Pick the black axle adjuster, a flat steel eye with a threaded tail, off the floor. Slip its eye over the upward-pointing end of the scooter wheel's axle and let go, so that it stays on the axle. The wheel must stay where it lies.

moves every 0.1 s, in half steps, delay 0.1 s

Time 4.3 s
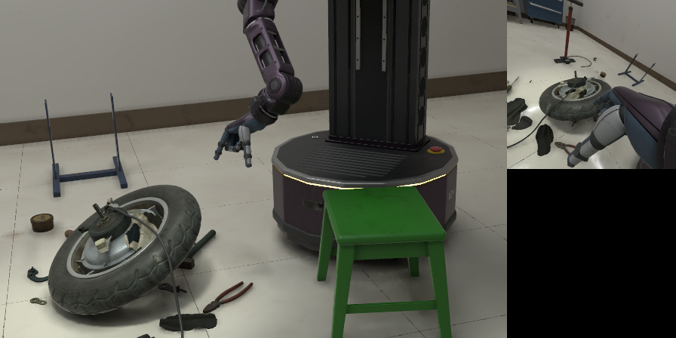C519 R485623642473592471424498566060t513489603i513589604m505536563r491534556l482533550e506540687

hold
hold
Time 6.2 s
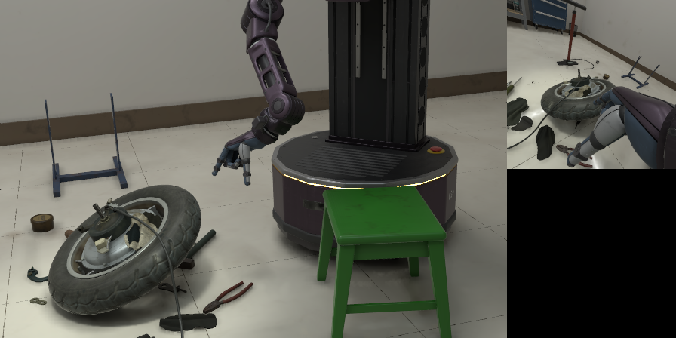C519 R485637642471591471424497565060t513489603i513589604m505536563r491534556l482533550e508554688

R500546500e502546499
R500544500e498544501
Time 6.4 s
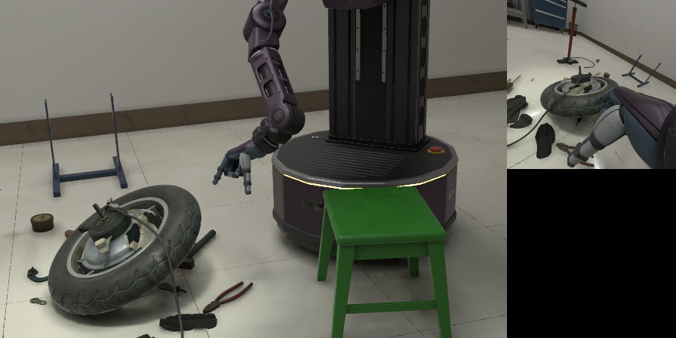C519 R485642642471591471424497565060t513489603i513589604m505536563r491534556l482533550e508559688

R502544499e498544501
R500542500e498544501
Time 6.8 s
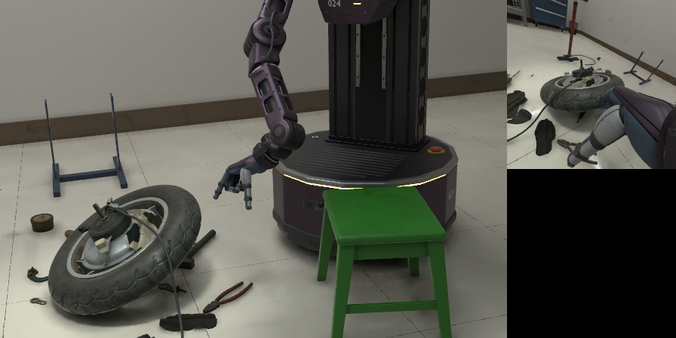C519 R485651642471591471424497565060t513489603i513589604m505536563r491534556l482533550e508568688

R502544499e500544500
R500544500e500546500
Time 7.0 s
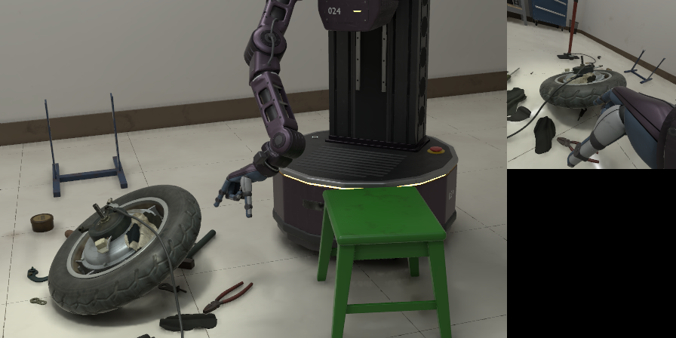C519 R485655642471591471424497565060t513489603i513589604m505536563r491534556l482533550e508571688

R500544500e497544499
R501546502e498546501
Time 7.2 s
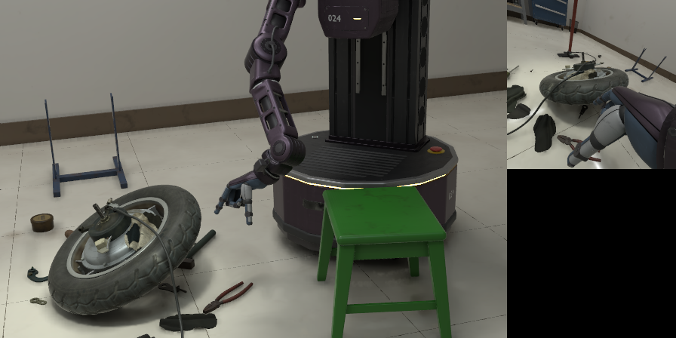C519 R485660642471591471424497565060t513489603i513589604m505536563r491534556l482533550e508575688

R500544500e498544501
R502544499e500546500
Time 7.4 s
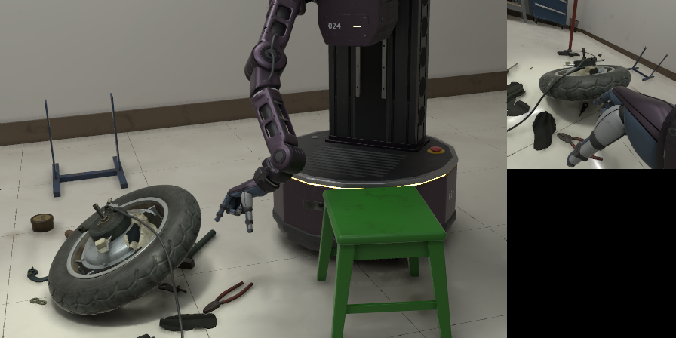C519 R485665642471591471424497565060t513489603i513589604m505536563r491534556l482533550e508583688

R502546499e502546499
R500548500e503548501
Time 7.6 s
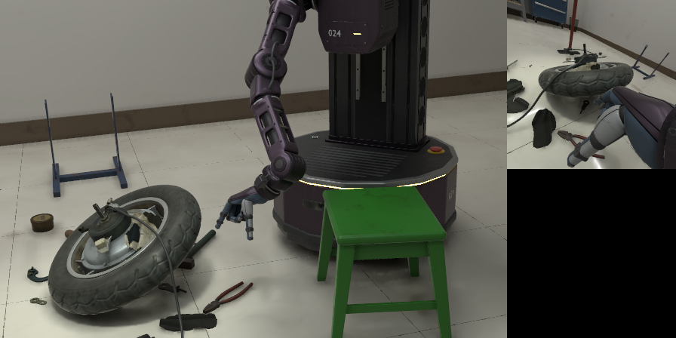C519 R485669642471591471424497565060t513489603i513589604m505536563r491534556l482533550e508585688

R500544500e498544501
R500542500e498544501
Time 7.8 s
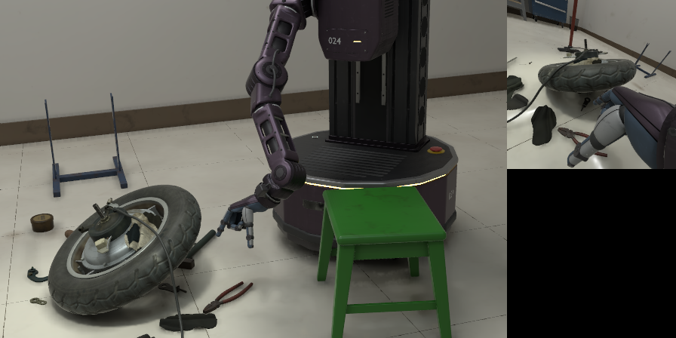C519 R485675642471591471424497565060t513489603i513589604m505536563r491534556l482533550e508592688

R500544500e500544500
R500544500e500546500
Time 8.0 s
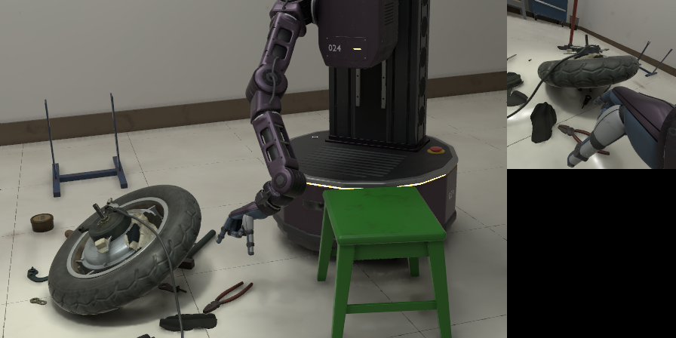C519 R485678642471591471424497565060t513489603i513589604m505536563r491534556l482533550e508594688

R502544499e498544501
R500544500e498546501
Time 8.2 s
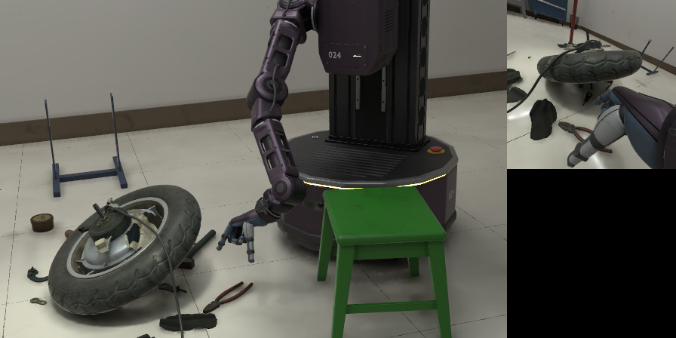C519 R485683642471591471424497565060t513489603i513589604m505536563r491534556l482533550e508599688

R500544500e500544500
R501544502e498544501
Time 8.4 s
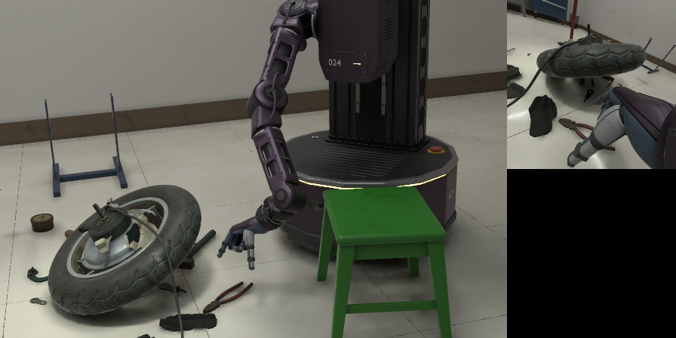C519 R485689642471591471424497565060t513489603i513589604m505536563r491534556l482533550e508606688

R500544500e498544501
R500544500e498546501
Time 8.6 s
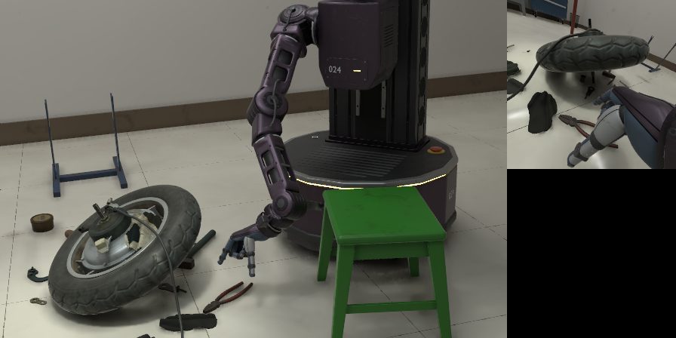C519 R485692642471591471424497565060t513489603i513589604m505536563r491534556l482533550e508608688

R500544500e500546500
R500542500e496542500
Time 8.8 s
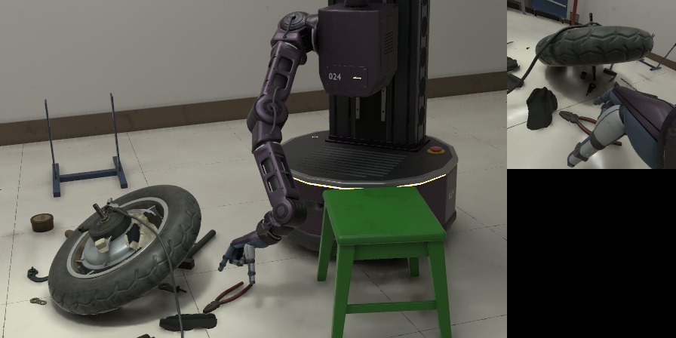C519 R485697642471591471424497565060t513489603i513589604m505536563r491534556l482533550e508613688

R500534500e489536498
R500526500e487528499
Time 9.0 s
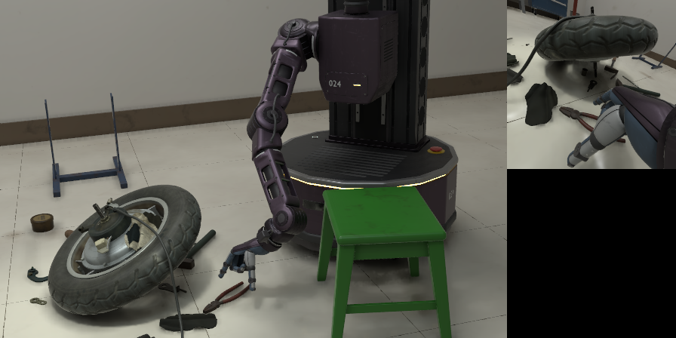C519 R485702642471591471424497565060t513489603i513589604m505536563r491534556l482533550e507619688

R500516500e494518500
R500508500e500510500
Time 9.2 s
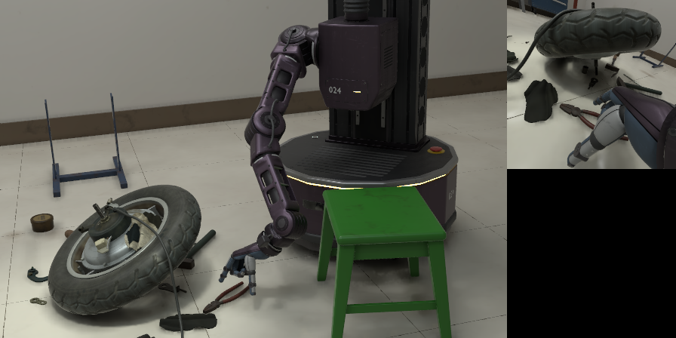C519 R485704642471591471424497565060t513489603i513589604m505536563r491534556l482533550e506620688

hold
hold
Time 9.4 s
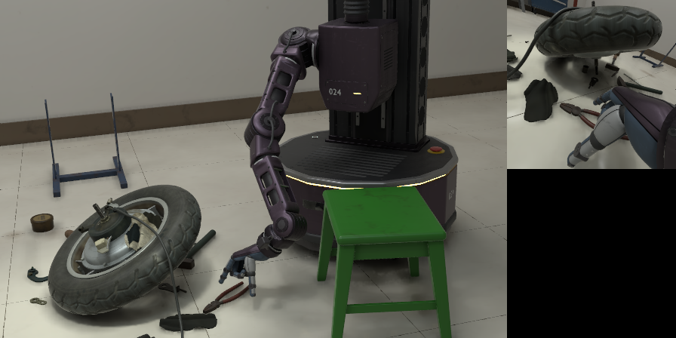C519 R485704642471591471424497565060t513489603i513589604m505536563r491534556l482533550e506621688

hold
R488504507t500511501i500489501
R470506516
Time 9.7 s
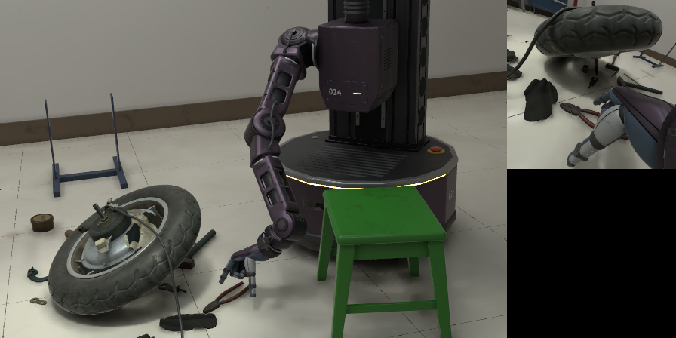C519 R485704642471591471424497565060t513490603i513589604m505536563r491534556l482533550e506622688

R448508526499500503500t500513501i500486501
R432510534497500503500t500512500i500489500
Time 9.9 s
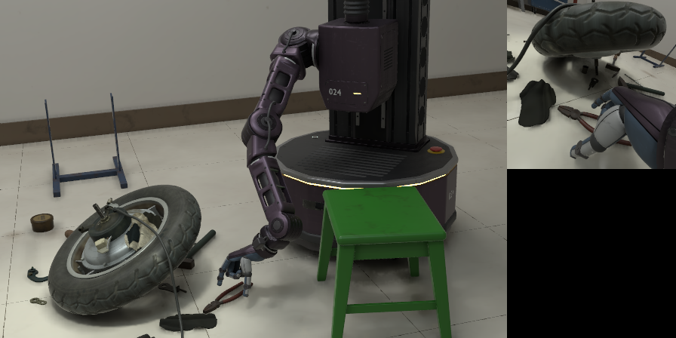C519 R481705644471591471424497565046t513499605i513579605m505536563r491534556l482533550e504622688

R418514543494498507500t500505500i500494500
R414514549492498512500t500505500i500495500
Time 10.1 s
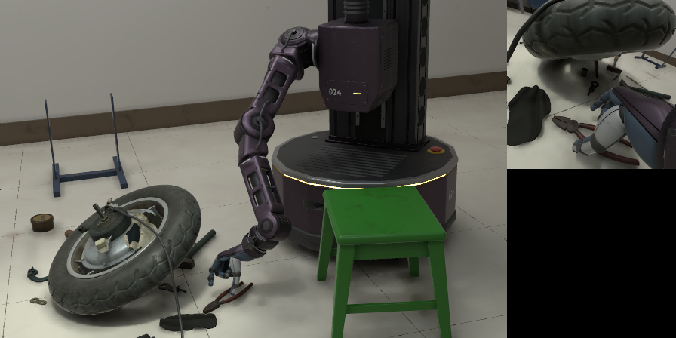C519 R473706647470591470424496565036t513505605i513572605m505536563r491534556l482533550e499621691

R421514551488498515500i500497500m500500499
R431514545487500516500t500507500i500493500m500500498r500500498l500500499
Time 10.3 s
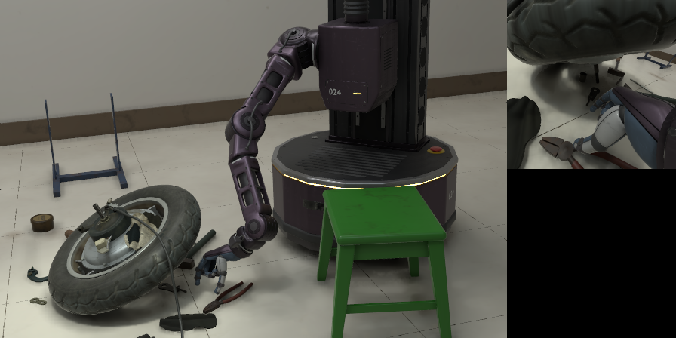C519 R463708654465587466424495564033t513507605i513569605m505536563r491534556l482533550e491622696

R446514537488500513500t500501500i500498500m500500499r500500499
R457514529490500512500t500506500i500494500m500500499r500500499
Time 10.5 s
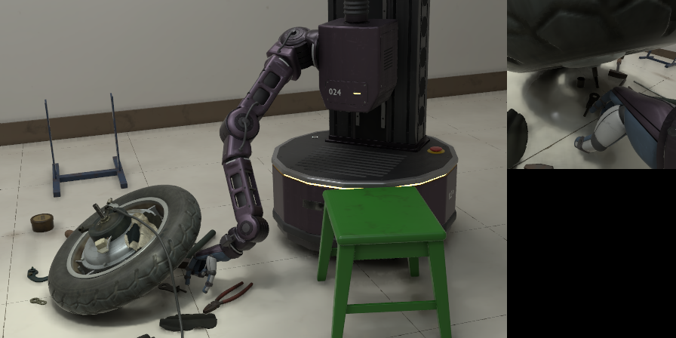C519 R456710658461584462424494565028t513511605i513566605m505536562r491534555l482533550e489623699

R470516517493498509500t500499500i500503500m500500501r500500501l500500501
R476518511l500500501
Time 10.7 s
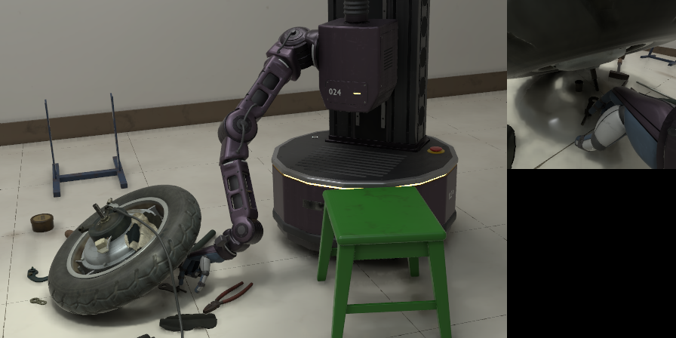C519 R454711659459582460424493565026t513511605i513564605m505536561r491534555l482533549e489624700

R484516502499500503500i500506500
R490512497i499503500
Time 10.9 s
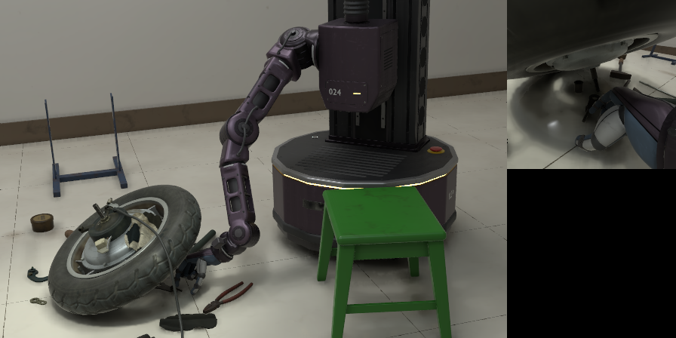C519 R451713660458581459424493564029t513510605i513567605m505536562r492534555l482533550e490626701

R497506497
hold
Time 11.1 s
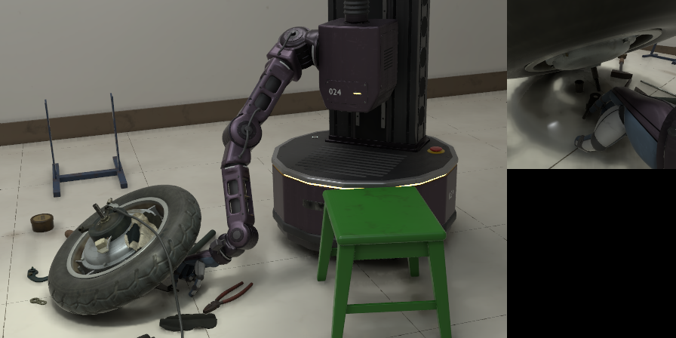C519 R451713659458580458424493564030t514510605i512569605m505536562r492534556l482533550e491628701

hold
Rt498499500
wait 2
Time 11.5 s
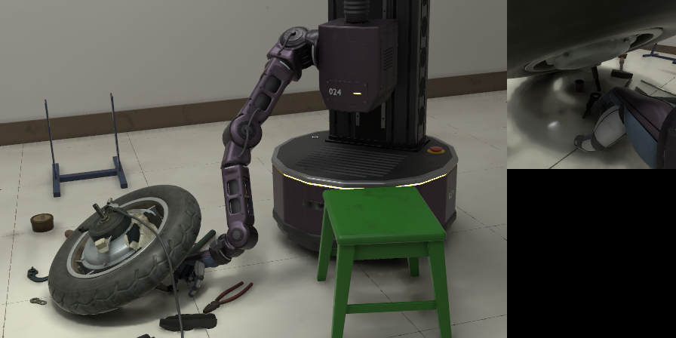C519 R451713659458580458424493564030t514510604i512569605m505536562r492534556l482533550e491627701

R504498505501500502500t497499500
R509494512499498503500
R507492514498498505500
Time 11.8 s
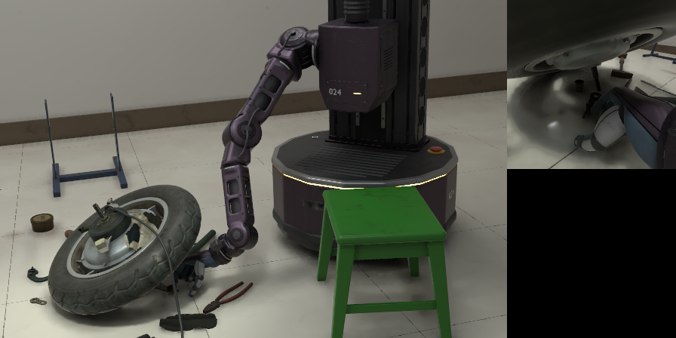C519 R451713660458580458424493564030t514510605i512569605m505536562r492534556l482533550e491627701

R501492515496496506500
R497494514496496506500t501500500
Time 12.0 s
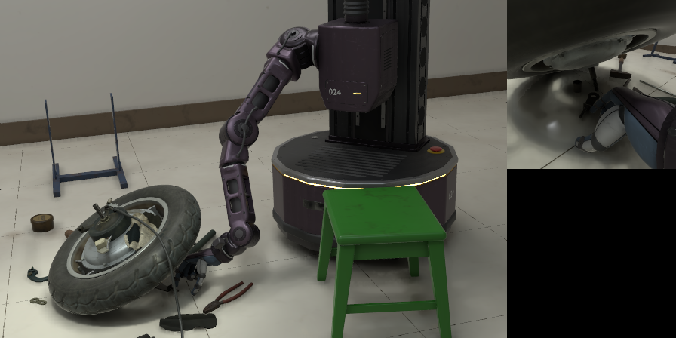C519 R452713661457579457423493564031t512509604i512569605m505536562r492534556l482533550e489626702

R494496513496496506500
R488500509498498505500
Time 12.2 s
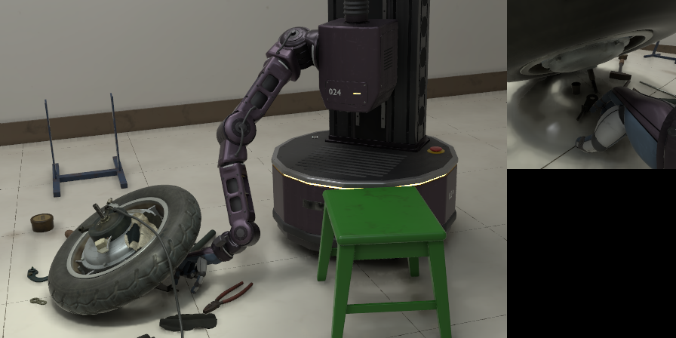C519 R451712663456578455422492562031t512509605i512569605m505536562r492534556l482533550e487625703

R482502504499498503500
R480502499
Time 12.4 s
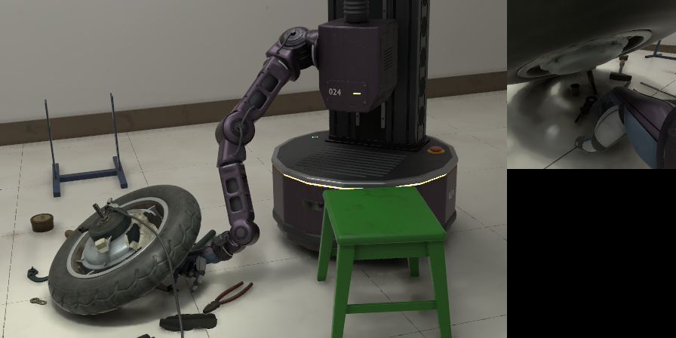C519 R450712664455576454422491562031t512509605i512569605m505536562r492534556l482533550e487626704

R480504492
R485506488
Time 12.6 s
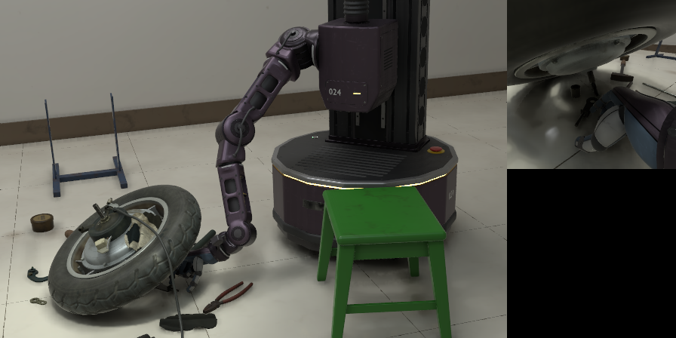C519 R448713663455576454422491561031t512509605i512569605m505536562r492534556l482533550e488627704

R487504488
R493502492
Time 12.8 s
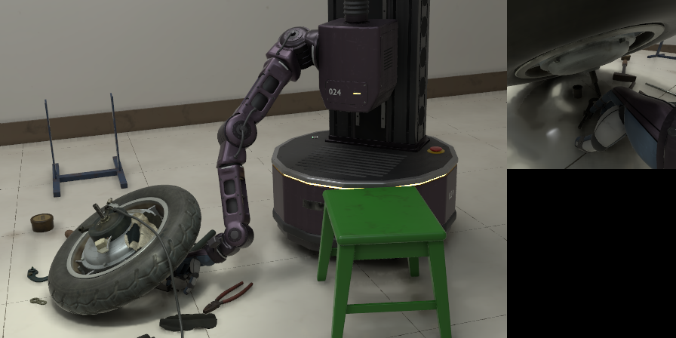C519 R446713662455576453422492561031t513509605i512569605m505536562r492534556l482533550e488627704

hold
hold
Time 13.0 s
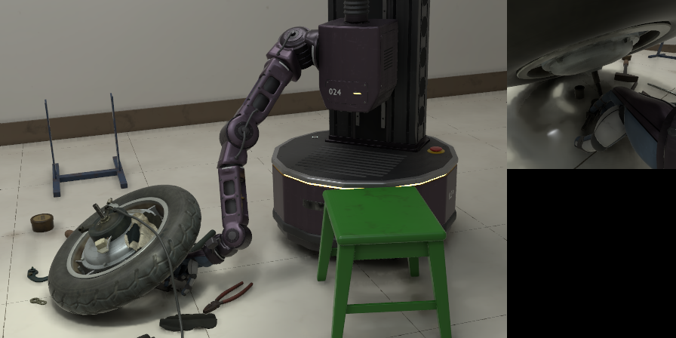C519 R445713661455576453422492562031t513509604i512569605m505536562r492534556l482533550e489628704

Rt499500500
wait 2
Rt499505500i500495500
R500500500
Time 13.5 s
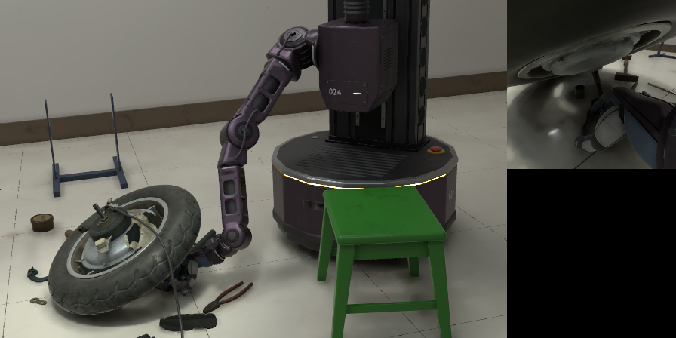C519 R446713661456576453421492561030t513510604i512569605m505536562r492534556l482533550e489628704

R500500500501500502500i500495500
Rt499505500i500495500
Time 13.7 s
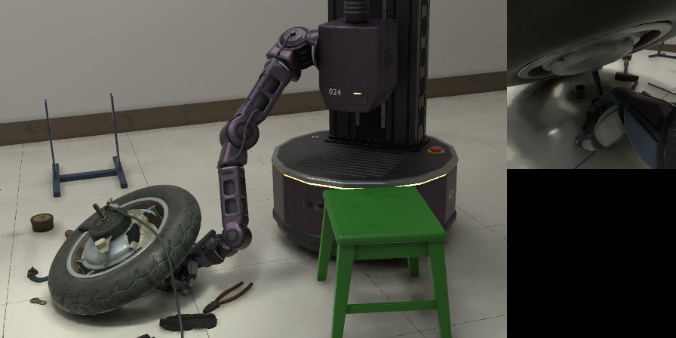C519 R445713661456576453421492561026t513512605i512565605m505536562r492534556l482533550e489628704

Rt499504500i500495500
Rt499504500i500494500
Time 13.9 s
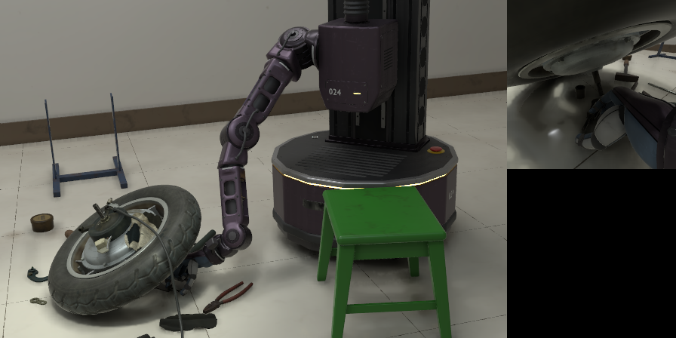C519 R446713661455576453421491561024t514513605i512563605m505536562r492534556l482533550e490628704

Rt499505500i500494500
R500498500t499505500i501494500
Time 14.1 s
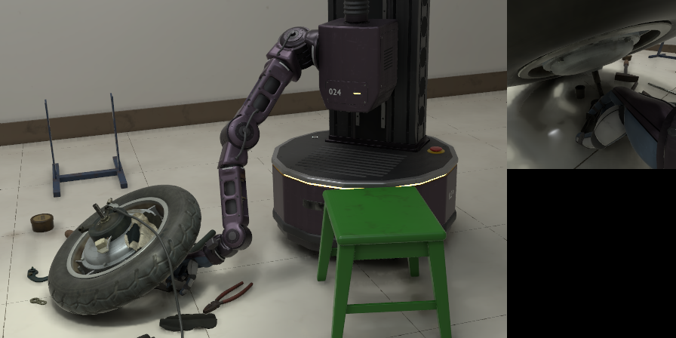C519 R446713661455576453422491561020t514515605i512559606m505536562r492534556l482533550e490628704

Ri500499500
Rt499505499i501494499l501500499
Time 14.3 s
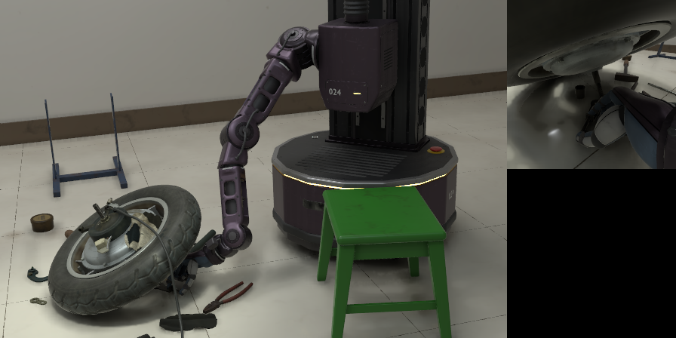C519 R446713661455576453422491561019t514516605i513559606m505536562r492534556l482533550e490628704

Rt500509498i501490497m500500498r500500498l501500498
Rt500506499i501492498m500500497
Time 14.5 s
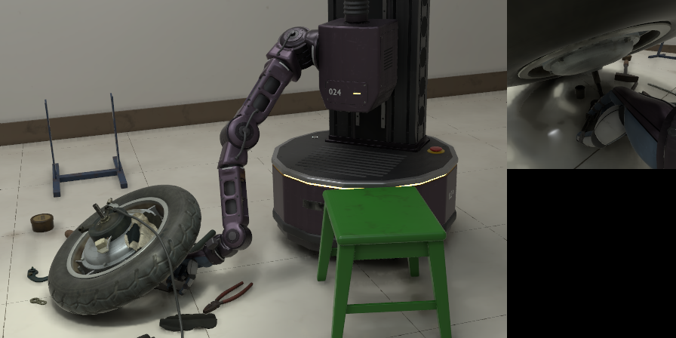C519 R445713661455576453422491561018t513516605i513559606m505536562r492534556l482533550e490628704

Rt500508499i501491498r500500497l500500498
R499498498i501492499m500500497l500500498
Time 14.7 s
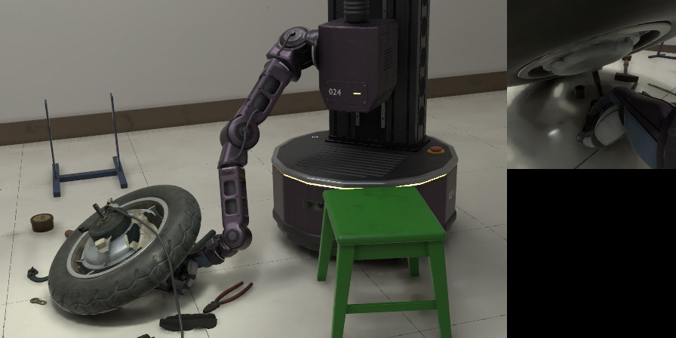C519 R445713661455576454422491561018t513516605i513558605m505536560r492534554l482533549e490628704

Rm500500497r500500498l500500498
hold
